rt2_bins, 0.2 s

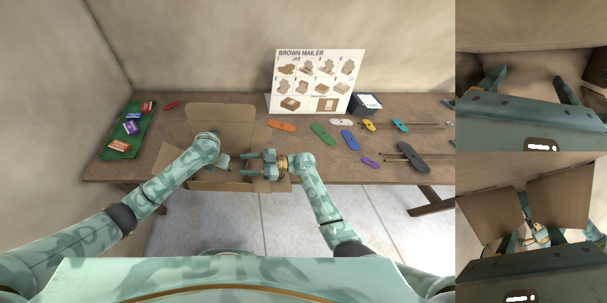R 434 -57 78, 6 99 -11, -100 6 -2, 56. L 462 42 23, 29 -9 -95, -31 -95 0, 96. Base. Head 0 54. Camera 144 0 566, 58 0 -81, 0 -100 0

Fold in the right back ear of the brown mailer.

0 128 128 128 128 126 128 114 128 128 170 128 128 128 92 128 128 128 128 128
